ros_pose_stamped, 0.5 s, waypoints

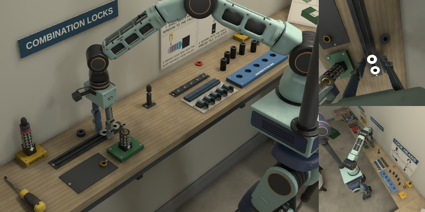R 485 436 29, 0 -1 -100, 100 0 0, 48. Base. Camera -614 1270 1154, 57 -56 -60, -71 -71 0
pose: {position: {x: 0.4852, y: 0.4360, z: 0.0288}, orientation: {x: 0.706, y: 0.708, z: -0.005, w: 0.003}}
gripper: {position: 0.0478}
base: {forward: 0.0000, left: 0.0000, turn_left: 0.000}

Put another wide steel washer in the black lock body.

pose: {position: {x: 0.4854, y: 0.4361, z: 0.0291}, orientation: {x: 0.706, y: 0.708, z: -0.004, w: 0.003}}
gripper: {position: 0.0298}
base: {forward: 0.0000, left: 0.0003, turn_left: 0.000}
